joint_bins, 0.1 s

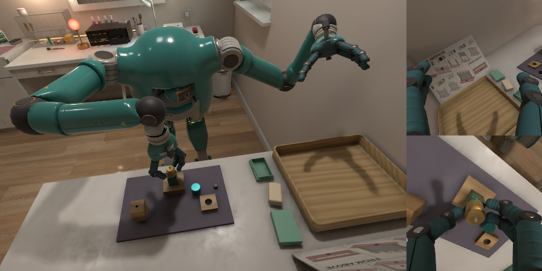R joints 112 51 -72 108 96 -90 -42, 453 -53 92, -4 3 -100, -55 83 4, 34, tips 0 -26 145, 12 25 146, -12 25 146. L joints 17 56 72 125 -80 79 -121, 407 437 334, 88 -41 -22, -47 -79 -40, 126, tips 0 75 145, 12 -74 147, -12 -74 147. Torso joints 377. Base. Camera 880 5 604, -74 10 -67, 18 98 -6

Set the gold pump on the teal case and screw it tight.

127 126 130 126 127 124 85 69 128 128 128 128 128 128 128 128 128 128 128 128 128 128 128 128 255 128 128 128 128 128 128 128 128 128 128 128 128 128
